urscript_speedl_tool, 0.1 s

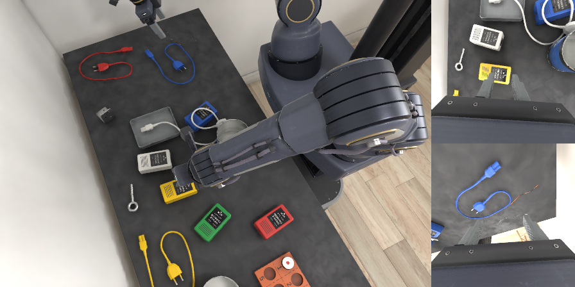R -188 787 808, 35 94 3, -8 0 100, 80. L -73 786 276, -29 92 25, 90 17 40, 35. Base. Camera 912, 0 91 42, 100 0 0

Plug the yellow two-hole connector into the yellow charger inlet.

speedl(in_tool([0.000, 0.000, 0.000, 0.00, 0.00, 0.00]), a=5) # right
rq_move(70) # right
speedl(in_tool([-0.091, -0.118, 0.033, 0.00, 0.00, 0.00]), a=5) # left
rq_move(174) # left
set_base([-0.001, -0.001, 0.01])
